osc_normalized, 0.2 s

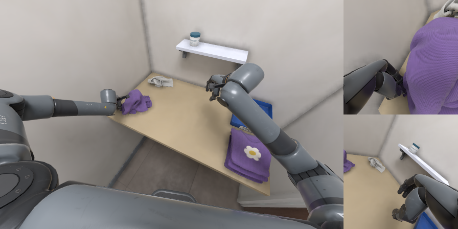R 573 -117 249, 13 9 -99, 98 14 14, 42, tips 17 17 123, 26 76 125, 6 76 124, -15 76 121. L 613 444 18, 0 -1 -100, -80 -60 0, 0, tips 16 -38 124, 24 -54 125, 6 -51 126, -13 -48 121. Base. Head 8 52. Camera 123 9 632, 61 9 -79, 14 -99 0

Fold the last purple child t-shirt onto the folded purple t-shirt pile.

[0.000, 0.000, 0.000, 0.000, 0.000, 0.000, 0.14, 0.000, 0.000, 0.000, 0.000, 0.000, 0.000, 0.000, 0.000, 0.000, 0.000, 0.000, 0.000, 0.007, -0.011, 0.044, 0.000, 0.000, 0.000, 1.00, 0.000, 0.000, 0.000, 0.000, 0.000, 0.000, 0.000, 0.000, 0.000, 0.000, 0.000, 0.000, 0.000, 0.000, 0.000, 0.000, 0.000]
